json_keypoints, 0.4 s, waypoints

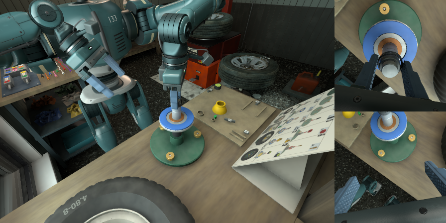R 328 -50 291, 33 42 -84, 78 -63 -1, 110. L 453 87 223, 0 0 -100, 65 -76 0, 40. Base. Camera 767 -158 526, -63 41 -66, 59 80 -6
{"right": {"points": [287.6, -101.4, 392.1, 277.1, -9.4, 291.8, 378.0, -91.4, 290.3]}, "left": {"points": [452.9, 87.0, 343.0, 472.2, 64.0, 223.0, 433.1, 109.5, 223.0]}, "base": [0.0, 0.0, 0.000]}

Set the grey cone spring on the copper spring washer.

{"right": {"points": [287.8, -101.6, 392.3, 277.3, -9.6, 292.0, 378.2, -91.6, 290.5]}, "left": {"points": [452.5, 87.4, 300.2, 470.8, 65.5, 180.2, 433.6, 108.8, 180.2]}, "base": [-0.2, 0.1, 0.000]}
